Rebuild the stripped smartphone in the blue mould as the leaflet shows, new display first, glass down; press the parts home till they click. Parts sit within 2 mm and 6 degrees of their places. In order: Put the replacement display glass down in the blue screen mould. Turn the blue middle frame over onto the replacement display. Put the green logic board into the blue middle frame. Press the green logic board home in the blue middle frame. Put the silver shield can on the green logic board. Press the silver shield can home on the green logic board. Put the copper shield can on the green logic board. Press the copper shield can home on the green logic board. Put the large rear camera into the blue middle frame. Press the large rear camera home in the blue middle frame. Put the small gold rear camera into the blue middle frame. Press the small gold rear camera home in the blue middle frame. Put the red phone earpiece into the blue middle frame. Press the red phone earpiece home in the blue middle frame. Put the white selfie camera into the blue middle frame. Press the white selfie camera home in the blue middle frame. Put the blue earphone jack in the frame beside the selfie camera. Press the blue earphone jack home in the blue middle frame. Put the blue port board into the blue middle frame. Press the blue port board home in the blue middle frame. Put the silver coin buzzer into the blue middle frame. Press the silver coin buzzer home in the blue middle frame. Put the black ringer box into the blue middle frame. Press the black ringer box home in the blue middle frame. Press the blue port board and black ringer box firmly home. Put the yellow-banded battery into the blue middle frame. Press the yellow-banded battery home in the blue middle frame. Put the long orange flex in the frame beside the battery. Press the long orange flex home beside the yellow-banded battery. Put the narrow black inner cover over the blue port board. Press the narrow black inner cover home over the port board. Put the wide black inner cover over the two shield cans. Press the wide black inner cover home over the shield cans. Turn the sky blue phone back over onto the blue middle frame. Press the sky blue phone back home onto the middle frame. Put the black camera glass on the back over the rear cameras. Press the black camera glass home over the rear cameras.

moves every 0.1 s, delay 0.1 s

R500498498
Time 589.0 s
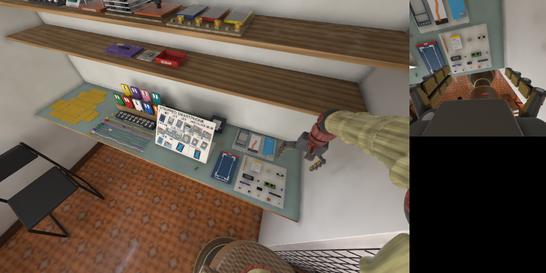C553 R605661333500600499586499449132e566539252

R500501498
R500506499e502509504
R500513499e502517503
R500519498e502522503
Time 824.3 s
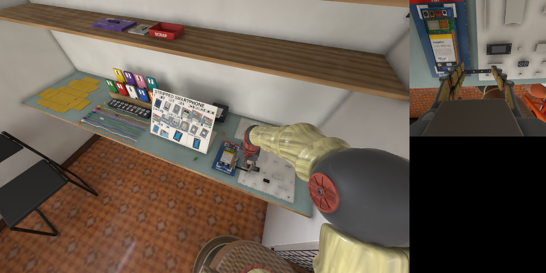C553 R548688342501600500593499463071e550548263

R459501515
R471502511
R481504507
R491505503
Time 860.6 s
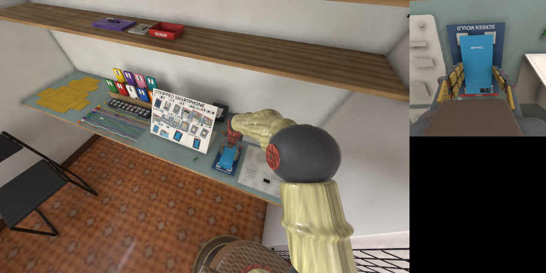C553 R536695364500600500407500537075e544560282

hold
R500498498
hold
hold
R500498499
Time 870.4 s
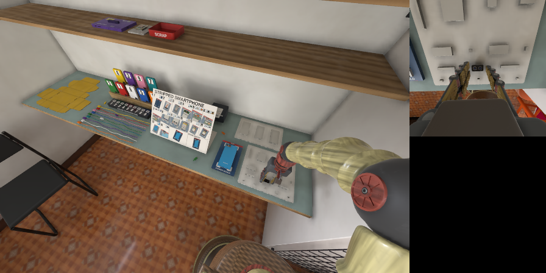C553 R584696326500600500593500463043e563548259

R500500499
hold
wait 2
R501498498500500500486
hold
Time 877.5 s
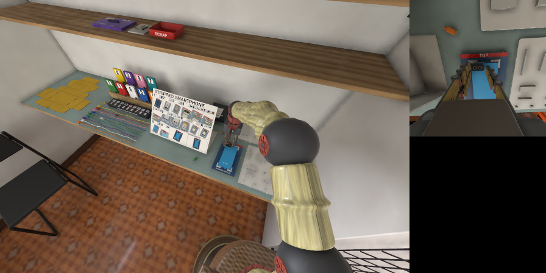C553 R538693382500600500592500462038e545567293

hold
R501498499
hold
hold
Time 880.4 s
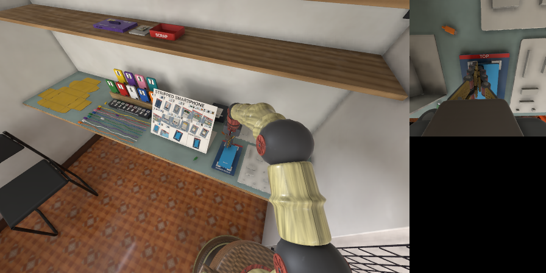C552 R538696384500600501593500463000e544570298

R500495498
R500487498
R501481496500500501540
R501475494500500501540
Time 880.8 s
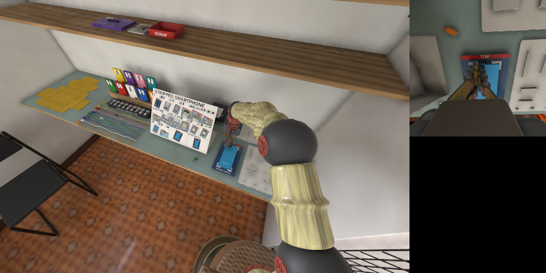C553 R538693382500600500593500463000e545568293

R500472495500500500540
R499469494500500500540
R498469490500500500540
R498471482500500500540
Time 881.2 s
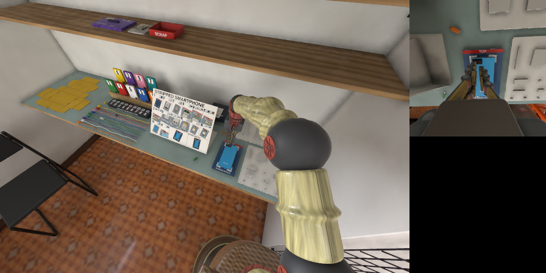C553 R538681380500600500593500462010e545562288

R497478474500500500540
R496487469500500500540
R495494468500500500540
R496498472499500500540
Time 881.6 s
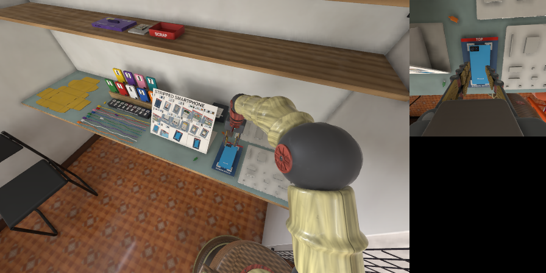C553 R537674369500600501593500462045e545554278

R497499478499500500540
R498502487499500500540
R499504494500500500540
R500504498500500500540
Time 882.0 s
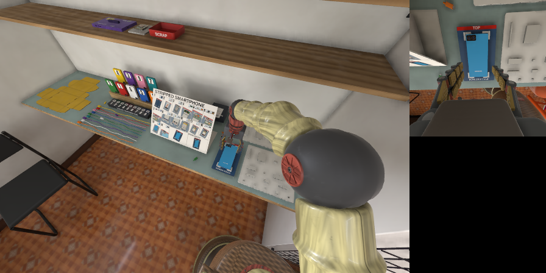C553 R535675362500600500593500462081e545551272

R501501499500500500540
R501499498500500500538
hold
hold
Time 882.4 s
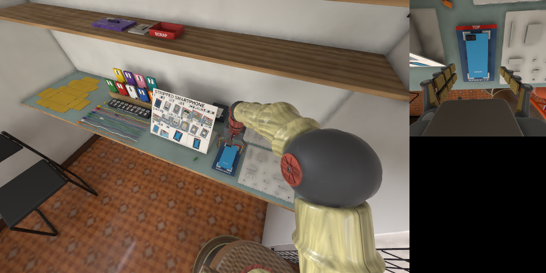C553 R535676361500600500593500462116e545551272

hold
hold
hold
hold
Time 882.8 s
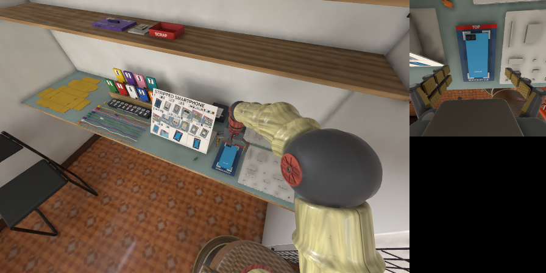C553 R535676361500600500593500462132e545551272

R500498499
hold
hold
hold
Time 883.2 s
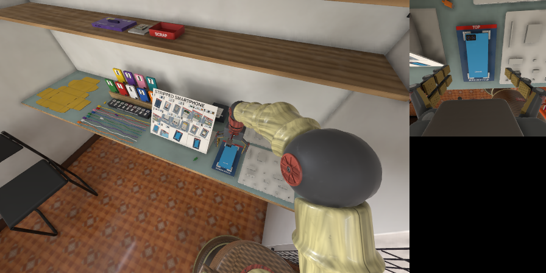C553 R535676361500600500593500462132e544551272

hold
hold
hold
hold
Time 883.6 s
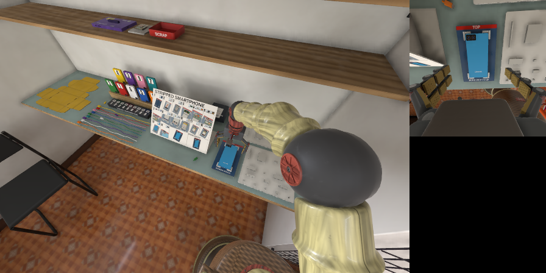C553 R535676361500600500593500462132e544551272

done
